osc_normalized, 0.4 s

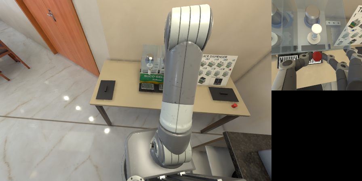R 636 -238 260, 39 -27 -88, -34 -93 13, 23, tips 0 -24 174, 30 94 176, 0 22 178, -30 96 176. Base. Camera 10 146 921, 56 -8 -82, -15 -99 0

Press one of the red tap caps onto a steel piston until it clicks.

[0.002, 0.005, 0.006, 0.000, 0.000, 0.000, 0.89, 0.000, 0.000, 0.000, 0.000, 0.000, 0.000, 0.000, 0.000, 0.000, 0.000, 0.000, 0.000, 0.000, 0.000, 0.000]
